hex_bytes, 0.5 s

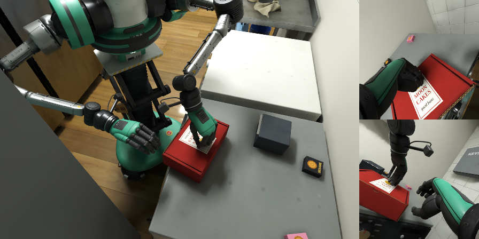R -89 599 357, 66 70 -28, 60 -71 -36, 41, tips 15 19 124, 21 75 126, 4 75 125, -12 75 122, -27 77 109. L 69 630 381, -4 100 -6, -70 2 72, 0, tips 15 -44 123, 21 -53 125, 4 -49 125, -13 -51 122, -28 -53 110. Base. Camera 720, 0 79 61, 100 0 0

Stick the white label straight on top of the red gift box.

800800800800800800938800800800800800800800800800800800800800800800783BA97BC8037F77E8FFF8008008008008008007FF7FC7F1800800800800800800800800800
